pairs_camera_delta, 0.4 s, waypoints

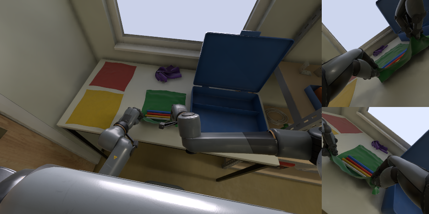R 61 58 677, -10 48 87, 4 -87 49, 0, tips 15 42 123, 24 49 124, 6 50 126, -13 47 121. L -106 54 706, 22 14 97, -25 96 -8, 0, tips 17 -42 125, 24 -54 126, 6 -50 125, -13 -47 121. Base. Head 10 56. Camera 1475, 0 -56 -83

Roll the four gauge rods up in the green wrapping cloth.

R: position x=+1 y=-10 z=+4 rotation rx=-1.3 ry=+0.0 rz=+0.0 thumb thumb_x=+5 thumb_y=+26 thumb_z=-12 index index_x=-1 index_y=-16 index_z=-7 middle middle_x=+0 middle_y=-10 middle_z=-5 ring ring_x=+0 ring_y=+0 ring_z=+0 | L: position x=+0 y=-5 z=-3 rotation rx=-4.0 ry=-0.2 rz=+0.9 thumb thumb_x=+4 thumb_y=-31 thumb_z=-14 index index_x=-1 index_y=+19 index_z=-8 middle middle_x=+0 middle_y=+9 middle_z=-5 ring ring_x=+0 ring_y=+0 ring_z=+0 | base forward=+0 left=+0 turn_left=+0.0
